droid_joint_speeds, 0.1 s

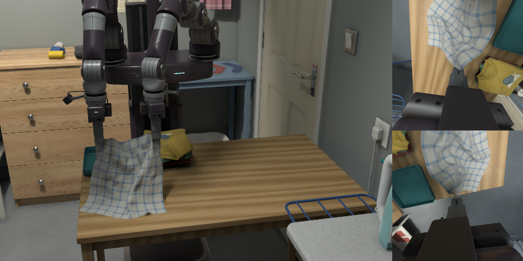R joints 7 27 42 73 -1 37 -94, 485 -247 210, 0 -1 -100, 100 -5 0, 2. L joints -30 59 -4 82 0 43 -55, 488 -63 209, 0 0 -100, -100 -8 0, 2. Torso joints 840. Base. Camera 1867 -191 792, -91 17 -38, 19 98 -1

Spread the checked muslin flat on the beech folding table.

[-0.19, -0.20, -0.17, 0.07, 0.01, 0.39, 0.12, 0.94, 0.20, -0.39, 0.00, 0.30, 0.00, 0.09, -0.20, 0.94, 0.000, 0.000, 0.000, 0.00]
